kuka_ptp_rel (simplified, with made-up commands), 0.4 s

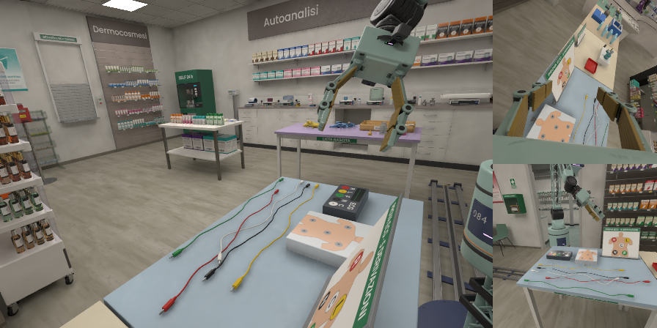R joints -5 12 134 88 30 26, 656 221 352, 43 54 -72, 90 -28 33, 119. Torso joints 164. Camera 849 729 451, 7 -95 -30, -100 -5 -6

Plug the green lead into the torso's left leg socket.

PTP_REL {A1 4.27, A2 9.23, A3 -7.13, A4 0.75, A5 5.79, A6 -0.33}
GRIP(49.8)
